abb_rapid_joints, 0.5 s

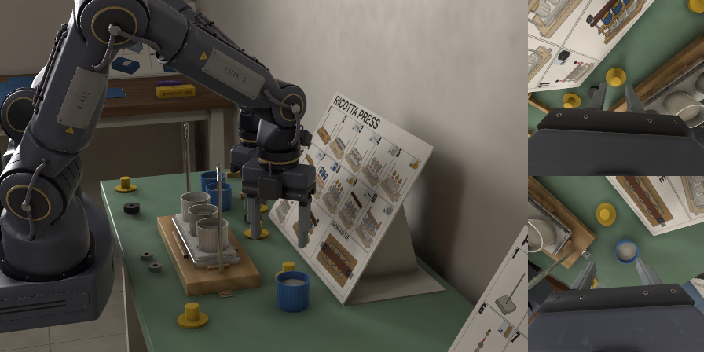R joints 21 21 20 106 -32 57 -34, 429 -280 122, 1 0 -100, 76 -65 0, 74. L joints -21 48 9 90 -30 55 -2, 471 3 73, 0 0 -100, -77 -64 0, 35. Torso joints 479. Base. Camera 61 -1455 645, 26 91 -32, 96 -28 0
T_ROB_R: MoveAbsJ [21.4,20.7,19.8,106.0,-32.4,57.4,-34.2], vmax, fine, tool0;
T_ROB_R: g_MoveTo 73.8;
T_ROB_L: MoveAbsJ [-21.1,48.0,8.7,90.4,-29.9,55.5,-2.5], vmax, fine, tool0;
T_ROB_L: g_MoveTo 35.0;
Set_torso [479.3];
Set_base [0.0,0.0,0.0];

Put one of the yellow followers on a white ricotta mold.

T_ROB_R: MoveAbsJ [21.4,20.7,19.9,106.0,-32.3,57.5,-34.2], vmax, fine, tool0;
T_ROB_L: MoveAbsJ [-20.6,52.5,6.9,91.5,-31.7,49.6,-1.1], vmax, fine, tool0;
Set_base [-0.1,0.0,0.0];
